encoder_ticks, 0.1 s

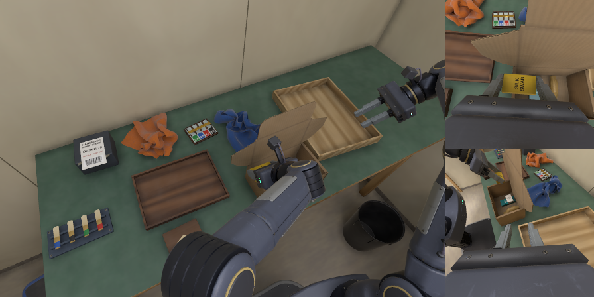R joints 12 31 -45 61 51 107 60, 481 -410 211, 23 73 -64, 95 -30 0, 34. L joints -29 40 25 98 104 -56 89, 494 -78 131, 63 -3 -78, -4 -100 0, 69. Torso joints 425. Base. Camera 205 203 778, 51 -26 -82, -43 -90 1
2190,2404,1538,2748,2630,3261,2729,34,1724,2499,2333,3167,3236,1406,3063,69,425,0,0,2048

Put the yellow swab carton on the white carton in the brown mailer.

2189,2403,1538,2749,2629,3261,2729,34,1662,2586,2335,3043,3269,1334,3057,66,425,0,0,2048
